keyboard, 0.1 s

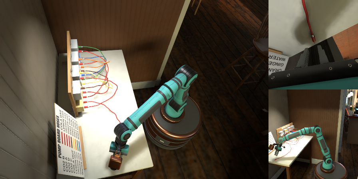R 31 1153 276, -9 87 -49, 98 1 -18, 28. Camera 1229, 10 81 58, 99 -12 0

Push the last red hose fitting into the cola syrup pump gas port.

-
